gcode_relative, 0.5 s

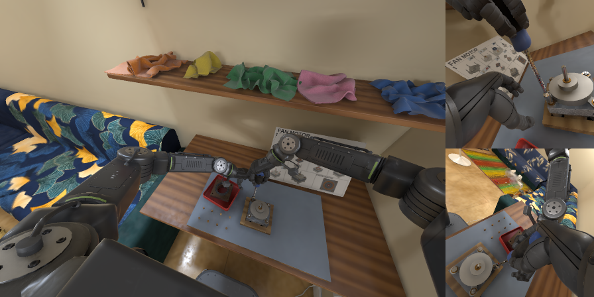R 475 1 244, -10 -11 -99, -22 97 -9, 18, tips 12 23 104, 20 50 106, 4 56 105, -9 36 47, -18 35 43. L 516 37 127, -8 -32 -94, -58 78 -22, 49, tips 13 -8 104, 20 -70 106, 5 -70 105, -8 -34 55, -18 -33 50. Base. Camera 131 27 753, 66 23 -71, 33 -94 0

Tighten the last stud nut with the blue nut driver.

T1 G91 G1 X0.9 Y4.1 Z-0.4 A-0.2 B-0.3 C-48.3 S3.0
T1 M100 (thumb) 1.3 0.1 -0.1
T1 M100 (middle) 0.9 0.4 0.8
T2 G91 G1 X0.1 Y-0.2 Z0.0 A0.0 B0.0 C0.0 S49.6
